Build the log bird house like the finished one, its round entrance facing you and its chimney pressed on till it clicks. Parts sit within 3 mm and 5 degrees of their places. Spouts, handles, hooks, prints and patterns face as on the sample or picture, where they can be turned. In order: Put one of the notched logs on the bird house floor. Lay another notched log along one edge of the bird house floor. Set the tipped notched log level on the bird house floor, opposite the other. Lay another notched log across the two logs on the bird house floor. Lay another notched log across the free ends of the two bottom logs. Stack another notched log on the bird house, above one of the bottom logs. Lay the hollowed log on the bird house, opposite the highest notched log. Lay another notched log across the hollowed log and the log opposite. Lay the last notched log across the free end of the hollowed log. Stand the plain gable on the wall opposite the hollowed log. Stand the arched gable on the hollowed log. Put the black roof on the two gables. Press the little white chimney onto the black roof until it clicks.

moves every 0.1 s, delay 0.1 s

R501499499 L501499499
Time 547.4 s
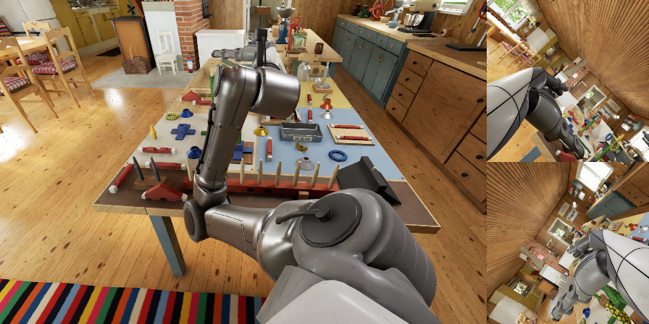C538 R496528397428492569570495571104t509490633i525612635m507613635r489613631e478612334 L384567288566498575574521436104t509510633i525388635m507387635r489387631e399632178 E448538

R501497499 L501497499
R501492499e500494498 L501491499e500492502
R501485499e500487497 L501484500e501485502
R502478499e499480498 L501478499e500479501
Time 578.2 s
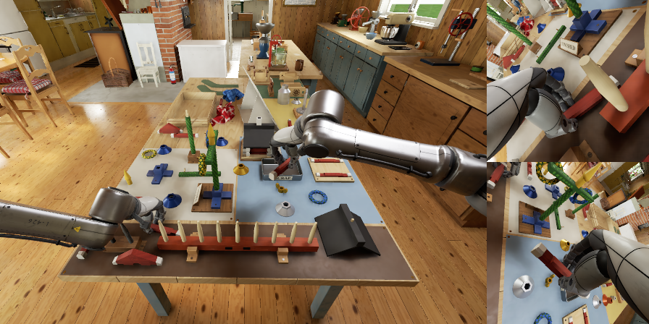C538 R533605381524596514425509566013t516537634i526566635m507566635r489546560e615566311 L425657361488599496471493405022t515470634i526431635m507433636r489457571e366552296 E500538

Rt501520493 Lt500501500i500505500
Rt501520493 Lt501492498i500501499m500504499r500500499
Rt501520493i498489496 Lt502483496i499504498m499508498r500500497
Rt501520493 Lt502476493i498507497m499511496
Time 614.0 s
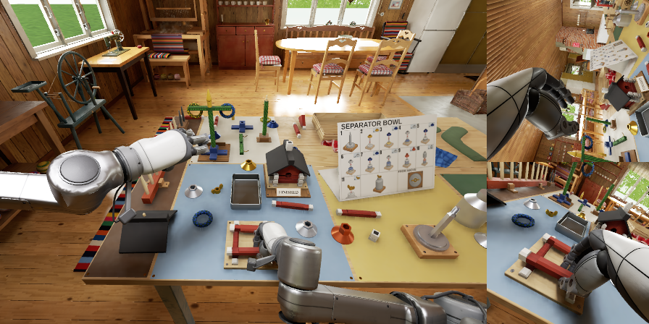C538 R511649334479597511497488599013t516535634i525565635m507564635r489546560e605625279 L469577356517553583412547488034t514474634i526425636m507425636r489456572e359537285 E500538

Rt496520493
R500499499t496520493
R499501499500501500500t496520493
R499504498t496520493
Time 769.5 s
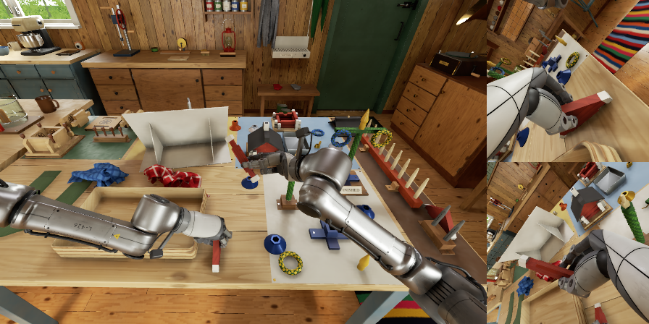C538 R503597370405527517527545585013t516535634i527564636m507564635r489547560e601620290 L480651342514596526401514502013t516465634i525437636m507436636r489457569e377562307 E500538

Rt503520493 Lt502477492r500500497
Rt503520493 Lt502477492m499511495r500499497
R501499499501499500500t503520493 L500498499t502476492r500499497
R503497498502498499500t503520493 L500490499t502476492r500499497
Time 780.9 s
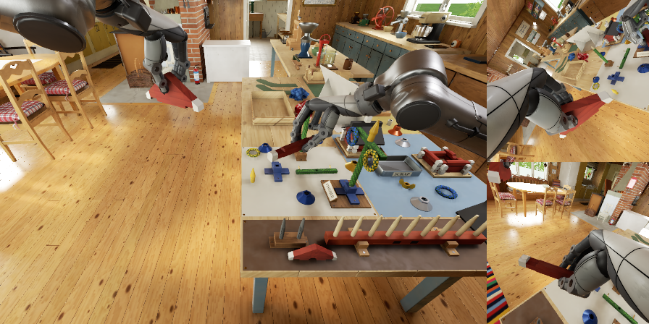C538 R534571357460591491451487586013t516535634i526564636m507564635r489547560e634561290 L464536357485596525450514415013t516465634i526437636m507436636r489454560e381485276 E500538

Lt501477492 B500497501
Lt501477492 B500494500
Lt501477492 B500487500
Lt501477492 B500480500
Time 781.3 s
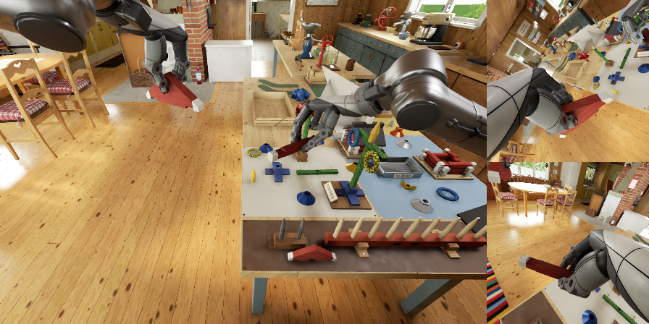C538 R535571357461591491451487586013t516535634i526564636m507564635r489547560e635561291 L464536357485596525450515415013t516465634i526437636m507436636r489454560e382485276 E500538

Lt501477492 B500474500
Lt501477492 B500469500
Lt501477492 B500464499
Lt501477492 B500458499
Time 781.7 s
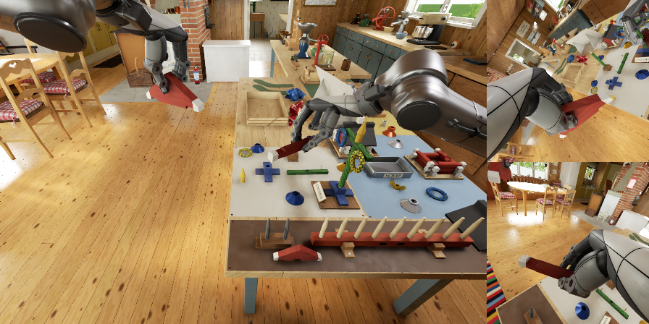C538 R535571357460591491451487586013t516535634i526564636m507564635r489547560e633561291 L464536357485596525450515415013t516465634i526437636m507436636r489454560e380485276 E500538

Lt501477492 B500453500
Lt501477492 B500449500
Lt501477492 B500445499
Lt501477492 B500440499
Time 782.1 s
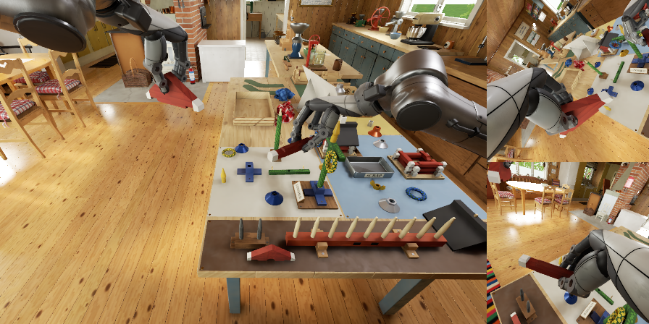C538 R535571357460591491451487586013t516535634i526564636m507564635r489547560e632561291 L464536357485596525450515415013t516465634i526437636m507436636r489454560e379485276 E500538

Lt501477492 B500437500
Lt501477492 B500435500
Lt501477492 B500433499
Lt501477492 B500431499
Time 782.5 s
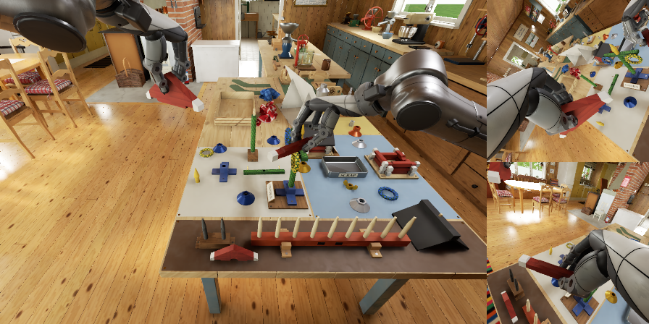C538 R535571357460591491451487586013t516535634i526564636m507564635r489547560e631561291 L464536357485596525450515415013t516465634i526437636m507436636r489454560e378485276 E500538

Lt501477492i498512495 B500430499
Lt501477492 B500429500
Lt501477492 B500428500
Lt501477492 B500429499
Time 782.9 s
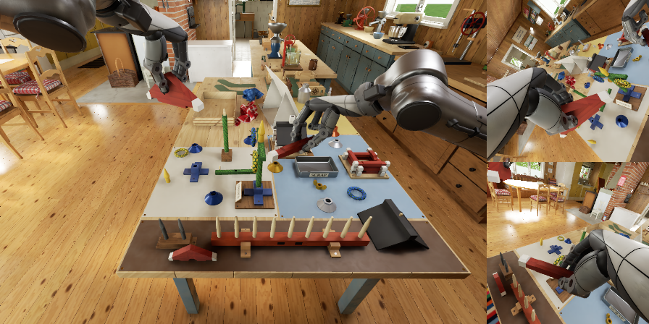C538 R535571357460591491451487586013t516535634i526564636m507564635r489547560e631561291 L464536357485596525450515415013t516465634i526437635m507436636r489454560e378485276 E500538

Lt501477492 B500431499
Lt501477492 B500432499
Lt501477492 B500434500
Lt501477492 B500437500
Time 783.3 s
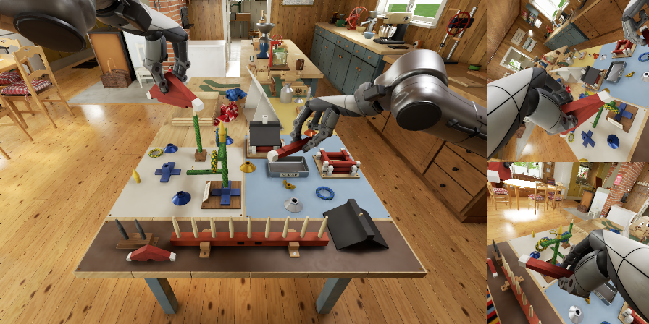C538 R535571357460591491451487586013t516535634i526564636m507564635r489547560e631561291 L464536357485596525450514415013t516465634i526437635m507436636r489454560e378485276 E500538

Lt501477492 B500440499
Lt501477492 B500443499
Lt501477492 B500447500
Lt501477492 B500452500
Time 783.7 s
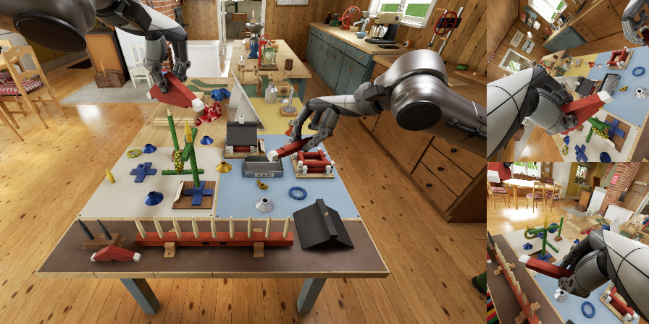C538 R535571357460591491451487586013t516535634i526564636m507564635r489547560e631561291 L464536357485596525450514415013t516465634i526437635m507436636r489454560e379485276 E500538

Lt501477492 B500457499
Lt501477492 B500462500
Lt501477492 B500468500
Lt501477492 B500473500
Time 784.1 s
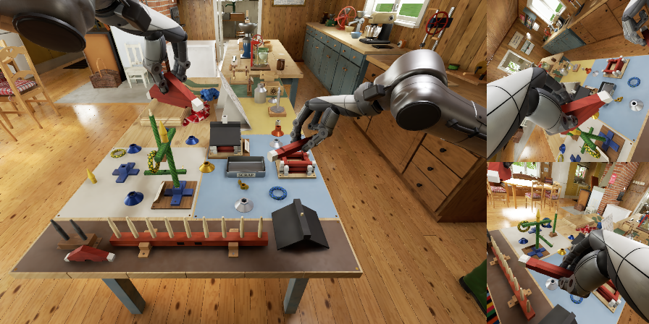C538 R534571357460591491451487586013t516535634i526564636m507564635r489547560e632561291 L464536357485596525450514415013t516465634i526437635m507436636r489454560e379485276 E500538

Lt501477492 B500479500
Lt501477492 B500485500
Lt501477492 B500491499
Lt501477492
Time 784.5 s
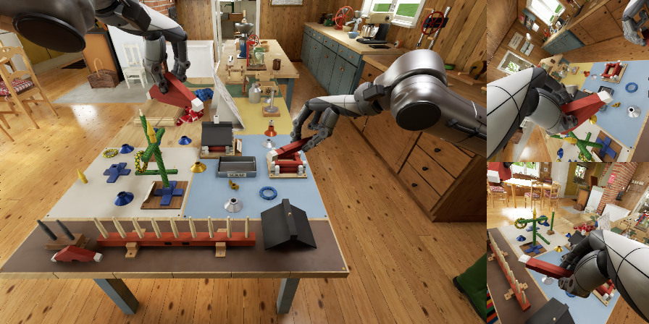C538 R534571357460591491451487586013t516535634i526564636m507564635r489547560e633561291 L464536357485596525450514415013t516465634i526437635m507436636r489454560e381485276 E500538

Lt501477492
Lt501477492
Lt501477492
Lt501477492
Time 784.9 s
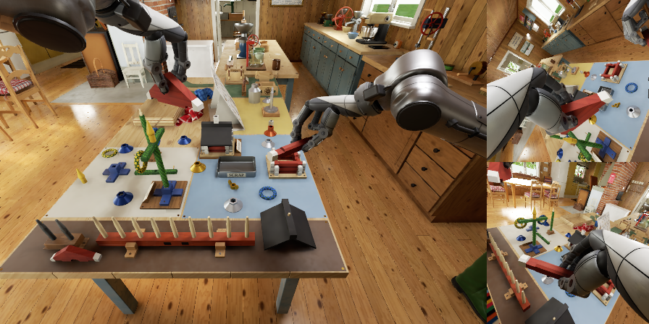C538 R535571357460591491451487586013t516535634i526564636m507564635r489547560e635561291 L464536357485596525450515415013t516465634i526437635m507436636r489454560e382485276 E500538

Lt501477492
Lt501477492
Lt501477492
Lt501477492
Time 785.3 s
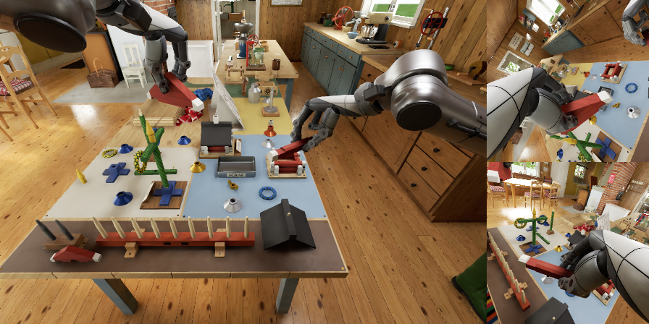C538 R535571357460591491451487586013t516535634i526564636m507564635r489547560e635561291 L464536357485596525450514415013t516465634i526437635m507436636r489454560e382485276 E500538

Lt501477492
Lt501477492 B501499500
Lt501477492 B504493500
Lt501477492 B509483500
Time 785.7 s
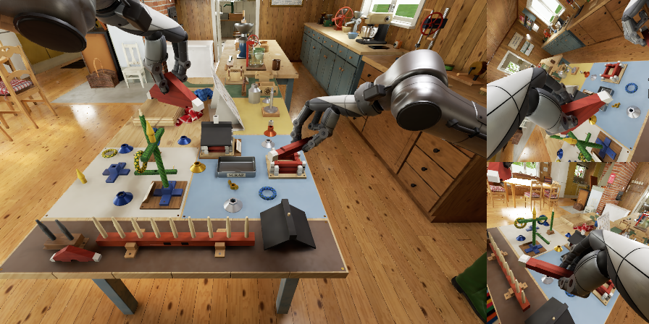C538 R535571357460591491451487586013t516535634i526564636m507564635r489547560e635561291 L464536357485596525450515415013t516465634i526437635m507436636r489454560e382485276 E500538

Lt501477492 B516472501
Lt501477492 B521462501
Lt501477492 B525455501
Rt503520493i498488496 Lt501477492 B528449501
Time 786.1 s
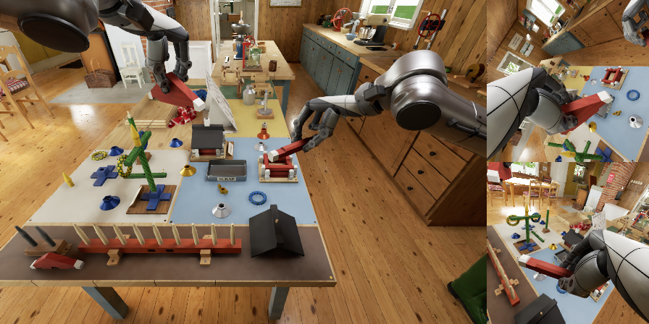C538 R535571358460591491451487586013t516535634i526564636m507564635r489547560e633561290 L465536358485596525450515415013t516465634i526437635m507436636r489454560e381485275 E500538

Lt501477492 B531446501
Lt501477492 B531445501
Lt501477492 B530446500
Lt501477492 B528449500
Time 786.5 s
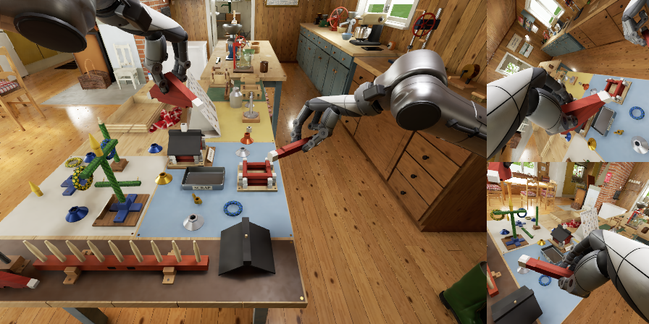C538 R535571357460591491451487586013t516535634i527564636m507564635r489547560e632561289 L464536357485596525450514415013t516465634i526437635m507436636r489454560e379485274 E500538

Lt501477492 B526455501
Lt501477492 B521462501
Lt501477492 B516471500
Lt501477492 B511482500
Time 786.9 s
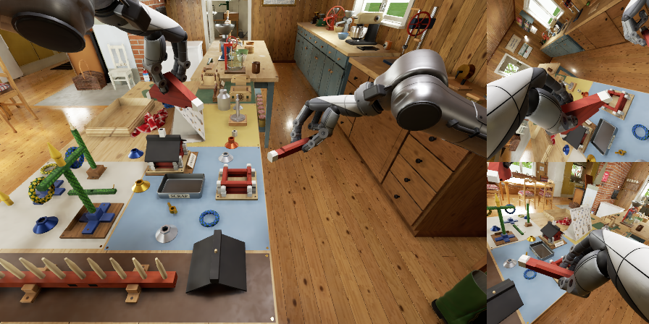C538 R534572357460591491451487586013t516535634i527564636m507564635r489547560e632560289 L463536357485596525450514415013t516465634i526437635m507436636r489454560e379484274 E500538

Lt501477492 B505492500
Lt501477492
Lt501477492
Lt501477492
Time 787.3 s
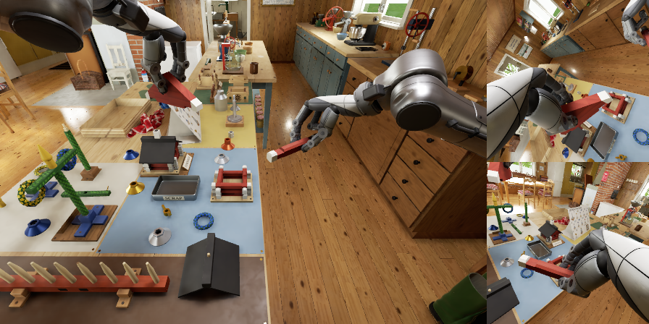C538 R534571357460591491451487586013t516535634i527564636m507564635r489547560e635560291 L463536357485596525450515415013t516465634i526437635m507436636r489454560e381485275 E500538

Lt501477492
Lt501477492
Lt501477492
Lt501477492
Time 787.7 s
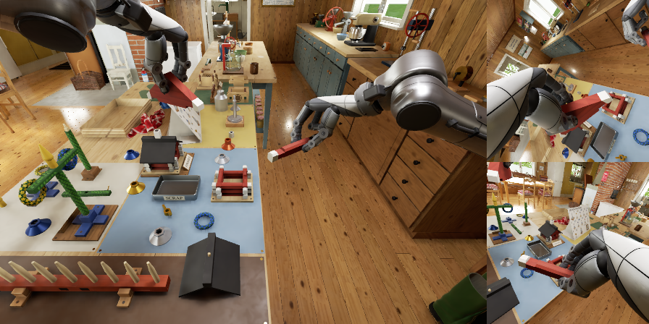C538 R535572357460591491451487586013t516535634i527564636m507564635r489547560e635561291 L464536357485596525450514415013t516465634i526437635m507436636r489454560e382485276 E500538

Lt501477492
Lt501477492
R499500500 Lt501477492
R496505505500501500500 Lt501477492
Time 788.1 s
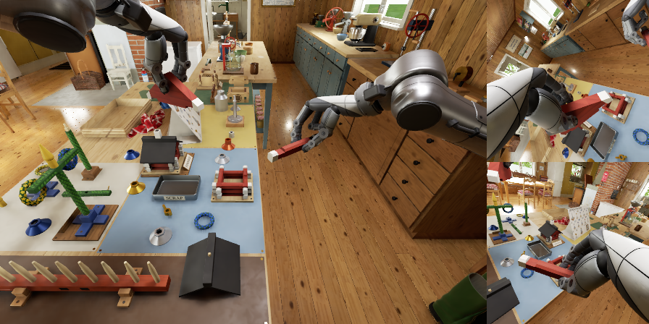C538 R535571357460591491451487586013t516535634i527564636m507564635r489547560e635561291 L464536357485596525450515415013t516465634i526437635m507436636r489454560e382485276 E500538

R492511512500503500500 Lt501477492
R487519520500505500500 Lt501477492
R482526526500507500500 Lt501477492i498511496
R480529530500508501500 Lt501477492
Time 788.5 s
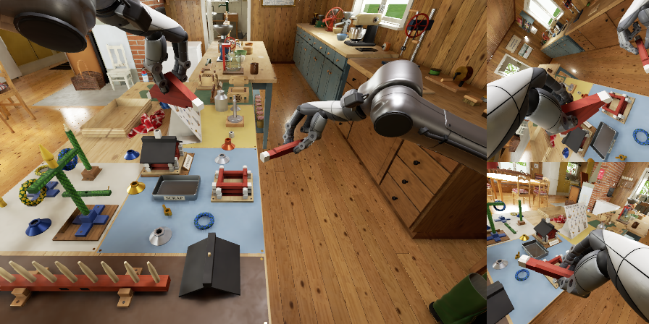C538 R530578365460591492456488589013t516535634i527564636m507564635r489547560e631564295 L464536357485596525450514415013t516465634i526437635m507436636r489454560e382485276 E500538

R480530531500508501500 Lt501477492
R479531531501508500500 Lt501477492i497511496
R479531531501508500500 Lt501477492
R480530531501509500500 Lt501477492
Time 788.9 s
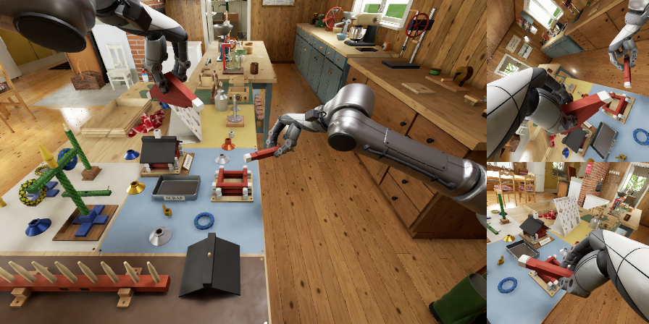C538 R522592379459591496466488593013t516535634i527564636m507564635r489547560e620575304 L464536357485596525450514415013t516465634i525437635m507436636r489454560e382485276 E500538

R480531531501509500500 Lt501477492
R479531531501508500500 Lt501477492
R479530532501508500500 Lt501477492
R480530532501509501500 Lt501477492
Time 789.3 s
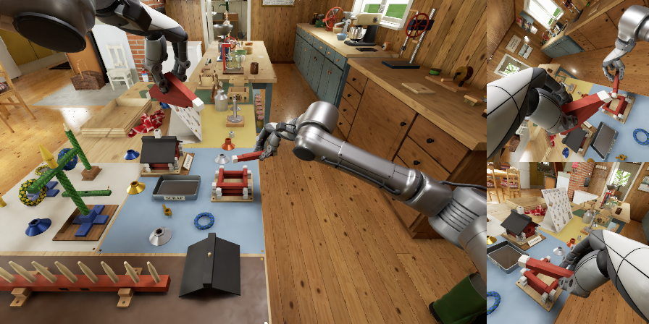C538 R513606393458591501477488597013t516535634i527564636m507564635r489547560e607585310 L464536357485596525450514415013t516465634i525437635m507436636r489454560e382485275 E500538

R480530532501509501500 Lt501477492
R480531531501508500500 Lt501477492
R480530531501508500500 Lt501477492
R480531532501509500500 Lt501477492
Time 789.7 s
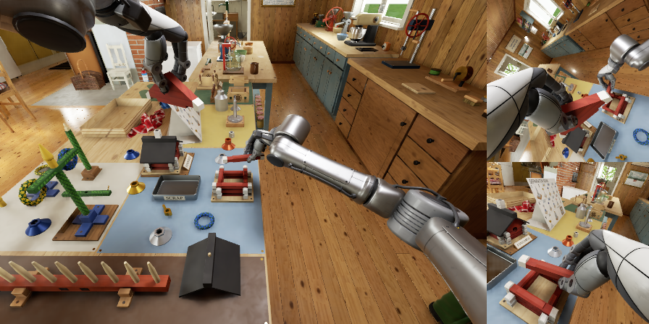C538 R504619408458591506489489599013t516535634i527564636m507564635r489547560e591592315 L464536357485596525450515415013t516465634i525437635m507436636r489454560e382485275 E500538

R480531531501509500500e455507509 Lt501477492
R482531527501508500500 Lt501477492
R486530522501506501500 Lt501477492
R492526513501504501500 Lt501477492
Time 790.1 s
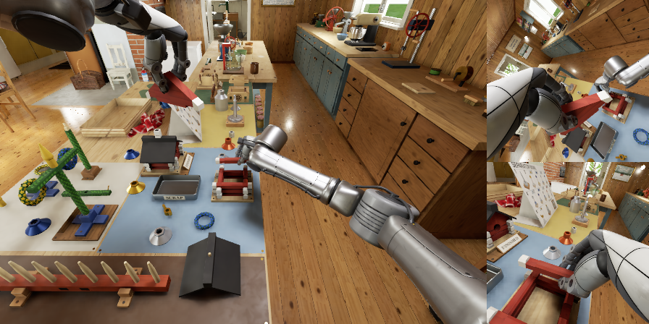C538 R496634421459591510500489599013t516535634i527564636m507564635r489547560e573595319 L464536357485596525450515415013t516465634i525437635m507436636r489454560e382484275 E500538

R498518505 Lt501477492
R501509500 Lt501477492
Lt501477492
Lt501477492
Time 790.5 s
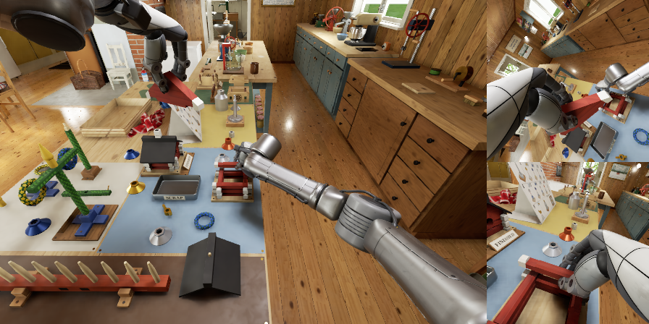C538 R495641424459590511502489599013t516535634i527564636m507564635r489547560e565598319 L464536357485596525450515415013t516465634i525437635m507436636r489454560e382484275 E500538

R501499499 Lt501477492
Lt501477492
R501501498500501499500 Lt501477492
R502503497500502498500 Lt501477492
R502505497 Lt501477492
R501507498499501499500 Lt501477492
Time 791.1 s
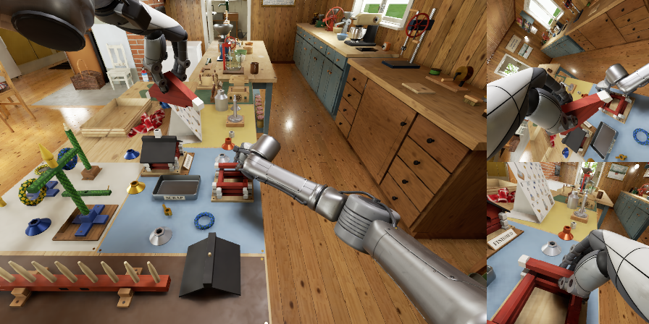C538 R495641424460591512504488599013t516535634i527564636m507564635r489547560e565598319 L464536357485596525450515415013t516465634i525437635m507436636r489454560e382484275 E500538

R501507499 Lt501477492
R501505499 Lt501477492
R501503498 Lt500477492
Lt500477492
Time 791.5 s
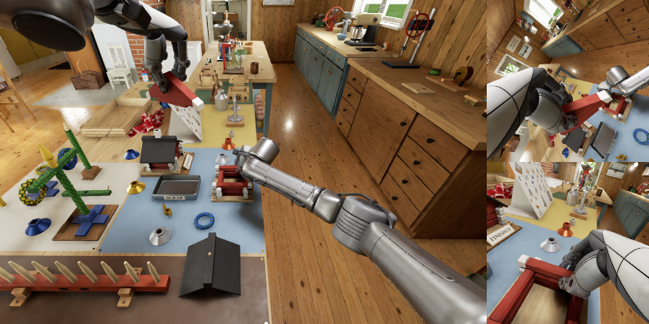C538 R495645424461591512505489599013t516535634i527564636m507564635r489547560e564599318 L464536357485596525450515415013t516465634i525437635m507436636r489454560e382484275 E500538

Lt500477492
Lt500477492
Lt500477492
Lt500477492
Lt500477492
R502499499 Lt500477492
Lt500477492
Lt500477492i499511496
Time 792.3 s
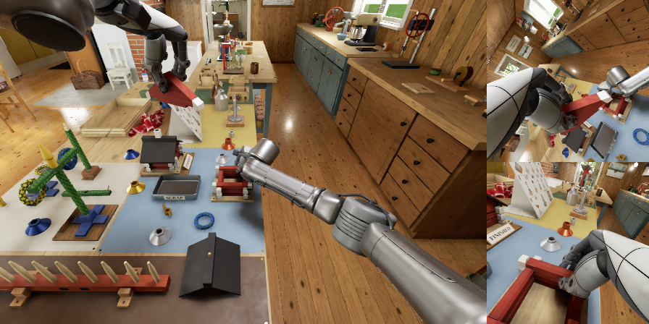C538 R495645424461591512505489599013t516535634i527564636m507564635r489547560e564600318 L464536357485596525450515415013t516465634i525437635m507436636r489454560e382484275 E500538

Lt500477492
Lt500477492
Rt502511497i498493498m500495498 Lt500477492
Rt500501500i500499500m500499500 Lt500477492
Rt500499500i500501500m500501500 Lt500477492
Lt500477492
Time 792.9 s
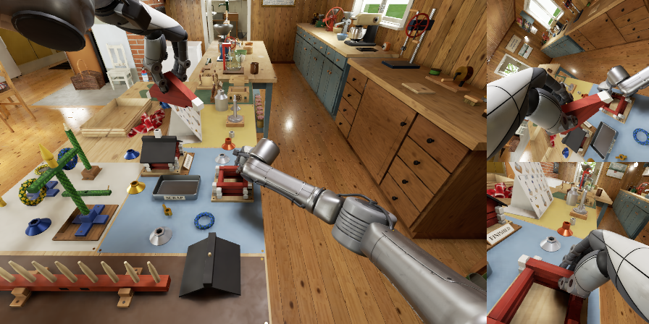C538 R495645424461591512505489599015t516534634i527565636m507565636r489547560e564600318 L464536357485596525450515415013t516465634i526437635m507436636r489454560e382484275 E500538

Rt500500499i500501500m500501500 Lt500477492
Rt500499500i500501500m500501500 Lt500477492
Rt499496500i500505500m500504500 Lt500477492
Rt499494500i499507499m500506499r500498505 Lt500477492
Rt499496500i499505499 Lt500477492
Rt500499500m500503500r500499506 Lt500477492
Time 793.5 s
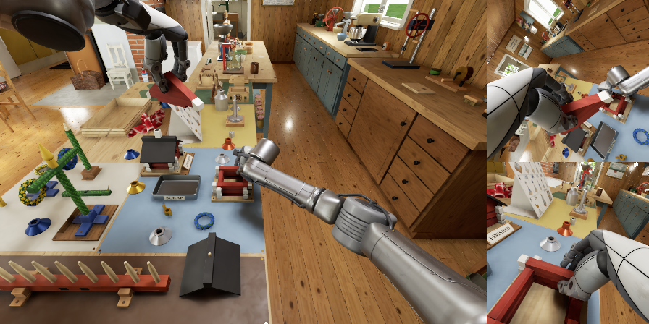C538 R495645424461591512505489599026t515529634i526571636m507571635r489545563e564600318 L464536357485596525450515415013t516465634i526437635m507436636r489454560e382484275 E500538

R501494498r500499506 L502503501500501500500t500477492
R502485498r500499505 L503512506500504500500t500477492
R508477496500501500500r500499504 L504523513500508501500t500477492
R519472493499503499500e522491502 L505533520500512501500t500477492
